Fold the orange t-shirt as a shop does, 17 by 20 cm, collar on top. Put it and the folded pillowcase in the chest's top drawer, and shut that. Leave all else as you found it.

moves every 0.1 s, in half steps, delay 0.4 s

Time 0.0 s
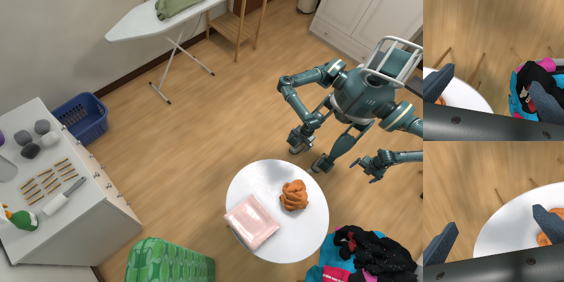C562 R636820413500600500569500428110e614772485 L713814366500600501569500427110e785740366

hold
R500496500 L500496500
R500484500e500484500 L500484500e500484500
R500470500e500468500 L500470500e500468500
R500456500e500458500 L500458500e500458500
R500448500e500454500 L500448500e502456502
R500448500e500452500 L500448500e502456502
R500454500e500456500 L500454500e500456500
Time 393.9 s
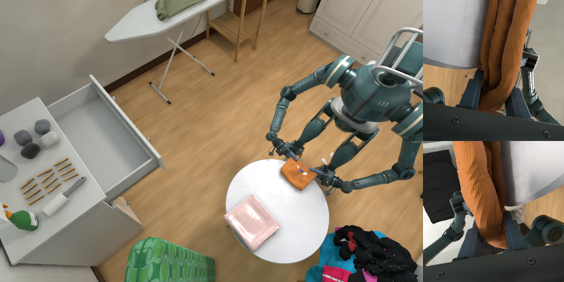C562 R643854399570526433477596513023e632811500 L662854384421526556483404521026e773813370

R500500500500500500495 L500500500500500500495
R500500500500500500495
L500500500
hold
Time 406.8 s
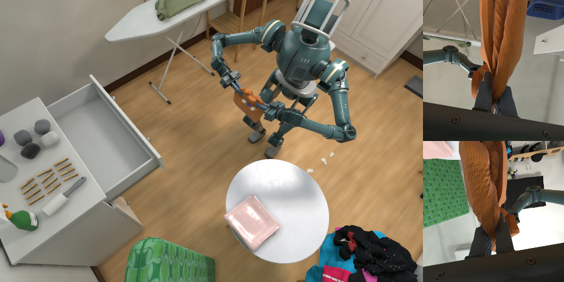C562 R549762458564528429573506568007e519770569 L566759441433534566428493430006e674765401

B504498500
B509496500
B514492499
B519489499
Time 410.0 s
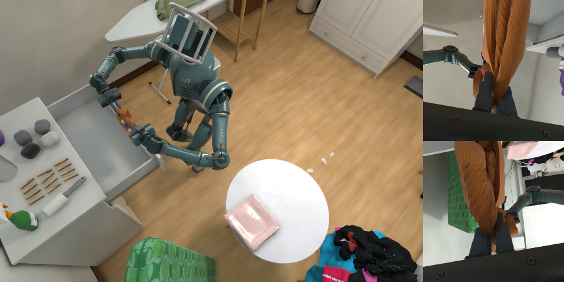C562 R390762422562528427575506566007e362770534 L406759404435534568426493433006e513765361

B534482499
B529485499
B524487499
R500498500 B519490499
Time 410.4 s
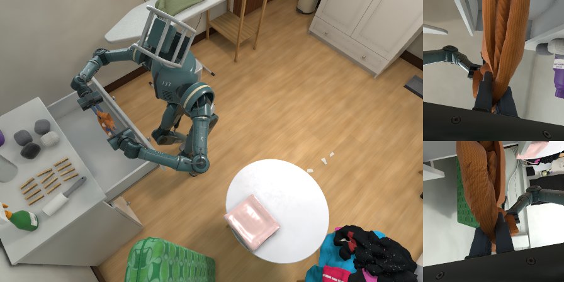C562 R368762417562528426575507565007e341769529 L384759398435534568426493433006e490765355

B514492500
B509495500
hold
hold
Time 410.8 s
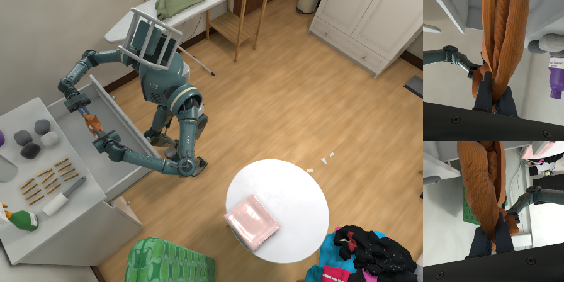C562 R353762413561528426576507565007e327770526 L370759395435534568426493433006e476765351

hold
hold
hold
L500500500
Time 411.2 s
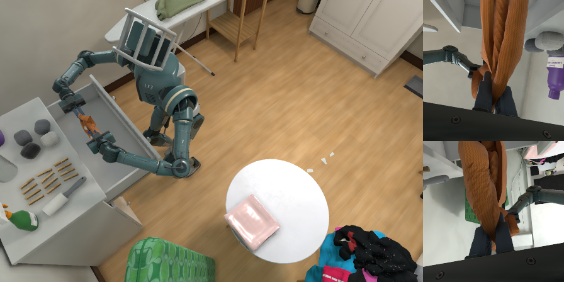C562 R348762412561527426576507565007e322769525 L365759394435534568426493433006e471765350

hold
hold
hold
hold
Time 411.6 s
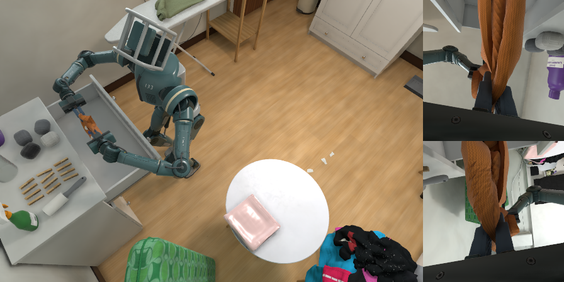C562 R349762412561528426576507565007e322769525 L365759394435534568426493433006e471765350

hold
hold
hold
hold
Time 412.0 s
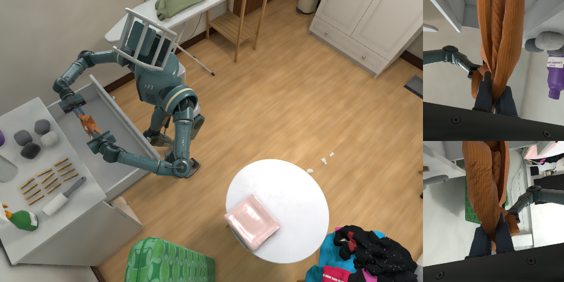C562 R349762412561528426576507565007e322769525 L365759394435534568426493433006e471765350

hold
hold
hold
hold
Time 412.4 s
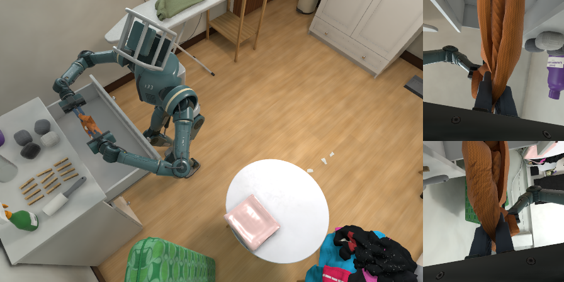C562 R349762412561528426576507565007e322769525 L365759394435534568426493433006e471765350

hold
hold
hold
hold
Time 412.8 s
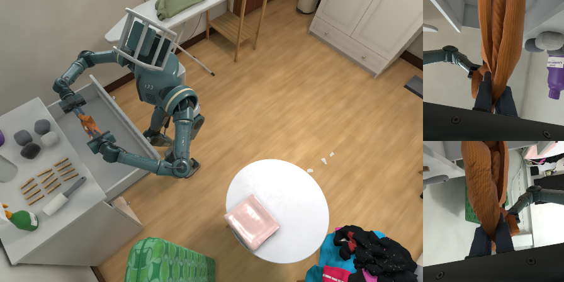C562 R349762412561528426576507565007e322769525 L365759394435534568426493433006e471765350

hold
hold
hold
R500502500e502494502 L500502500e502496502
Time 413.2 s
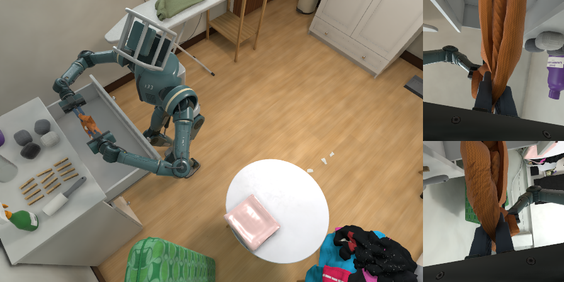C562 R349762412561528426576507565007e322769525 L365759394435534568426493433006e471765350

Re503490504 Le504490501
Re505486503 Le507486503
Re505484505 Le507484503
Re505478505 Le507480505
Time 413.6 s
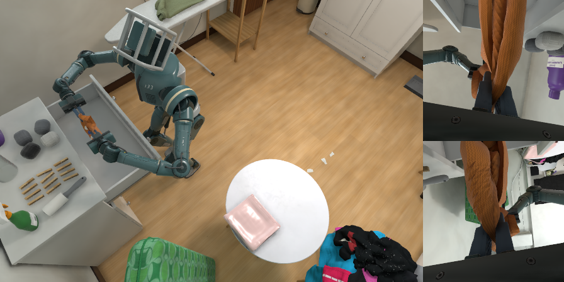C562 R349762412561528426576507565007e322769525 L365759394435534568426493433006e471765350

Re507478505 Le507480505
Re507476505 Le507476505
Re507476505 L502502500e507476505
Re507476505 Le507476505
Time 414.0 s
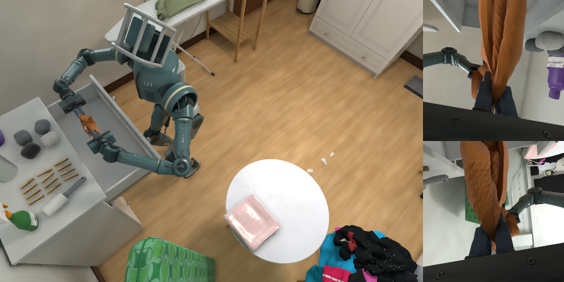C562 R349762412561527426576507565007e323767526 L365759394435534568426493433006e472762351

Re507476503 Le505476505
Re507476503 Le505478505
Re507476503 Le503478506
Re509476503 L500500500e503478506
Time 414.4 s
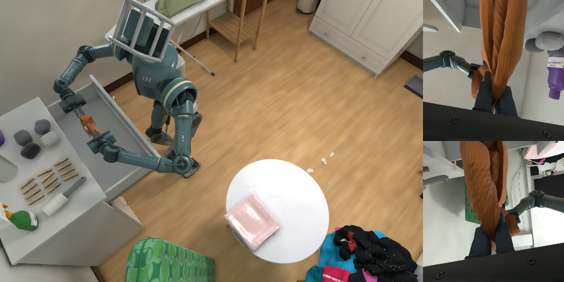C562 R349762412561527426576507565007e324762527 L365759394435534568426493433006e473757352

Re506478501 Le503478506
Re506484501 Le503484504
R498498500 L500498500
Re502492500 Le500494502
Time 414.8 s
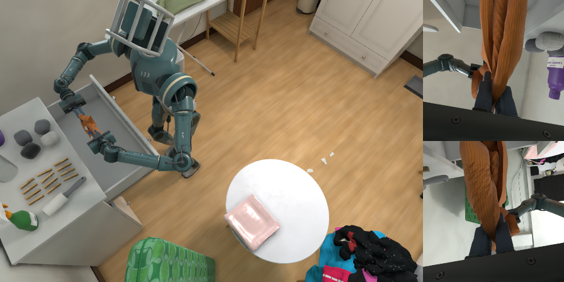C562 R349762412561527426576507565007e326757527 L365759394435534568426493433006e474753353

hold
hold
hold
hold
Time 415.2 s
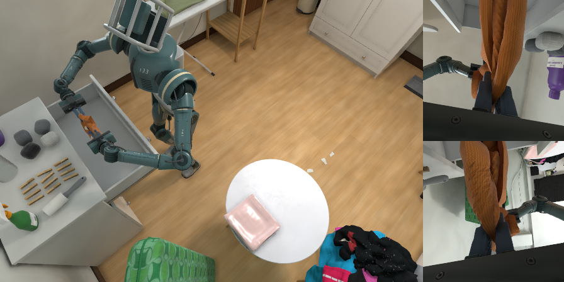C562 R349762412561527426576507565007e327754528 L365759394435534568426493433006e475749354

hold
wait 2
R494512499502500502500 L496512499498502498500
R486526498503498506500 L487526496496502499500
R477542494504498510500 L477542494494502499500
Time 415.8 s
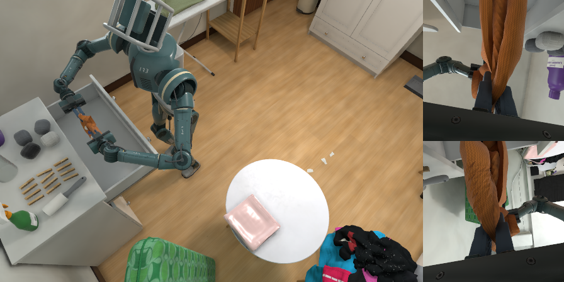C562 R349762412561527426576507565007e327753527 L365759394435534568426493433006e475749354

R470552491506498511500 L472552490491502497500
R468556491506498511500 L470558491489502498500
R468558493506498511500 L472558490489502498500
R475560494504498512500 L476560492489504498500
R481562495504498513500 L483562493488504500500
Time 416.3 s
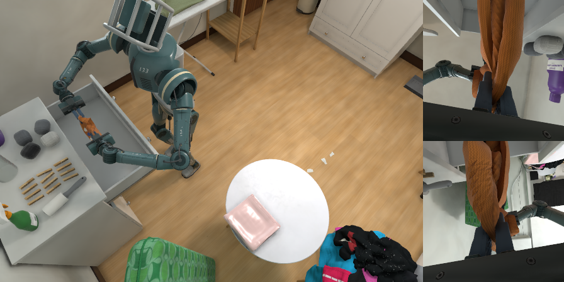C562 R346767411561531427575509566007e327754526 L362764393436536568425491434006e472751355

R485566496504496513500 L487564496488504502500
R488564498502496512500 L491566497490504502500
R489564498500496512500 L491566497490504500500
R489566498500496512500 L491564497488504500500
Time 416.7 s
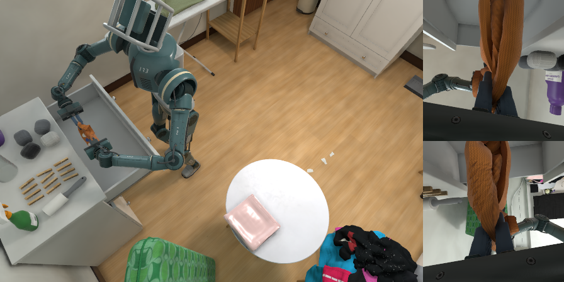C562 R340779410559538429573513567007e328756522 L356776392438542566424488437006e465754357

R492566499499494516500 L496566499485506505500
R496564499497490521500 L498564500481510507500
R498552498497490521500 L500552500481510507500
R500538500496492515500 L500538500485508505500
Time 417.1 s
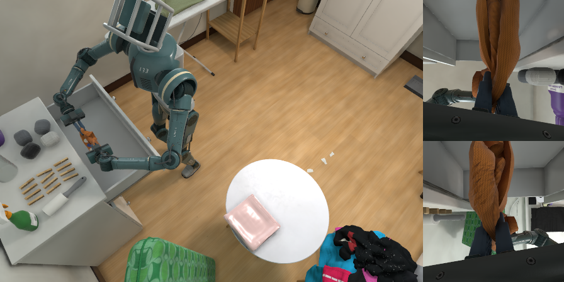C562 R338792409558544431570518570007e329760518 L354788391439546565422482440006e461759360

R498520502497496509500 L502520500
L500506500496502501500
R500500500
hold
